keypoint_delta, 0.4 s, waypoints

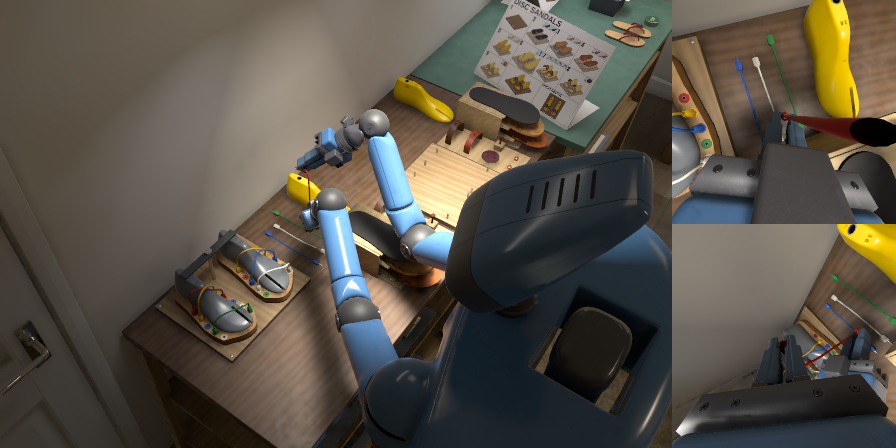R -78 1189 1271, -79 62 2, 61 79 7, 11. L -58 1374 1223, -22 87 44, 89 0 45, 11. Base. Camera 2285, 0 75 67, 100 0 0

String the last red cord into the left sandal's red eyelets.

R460532505527530460519509448 L444454473550514470564516493 B500500500
